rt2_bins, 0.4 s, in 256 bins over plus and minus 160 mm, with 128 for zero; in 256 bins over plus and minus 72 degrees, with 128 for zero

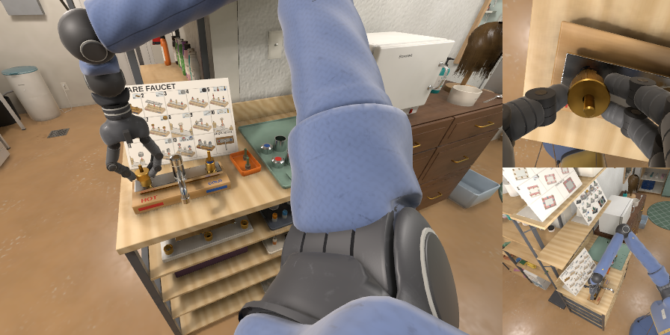R 660 -322 110, 0 0 -100, -40 -92 0, 31, tips 0 -27 176, 15 26 178, -15 26 178. Base. Head -56 37. Camera 103 -77 520, 44 -66 -61, -83 -56 0

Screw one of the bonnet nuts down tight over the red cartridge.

0 129 127 127 128 128 54 229 128 128 128 128 127 127 128 128 128 128 128 128 128 128
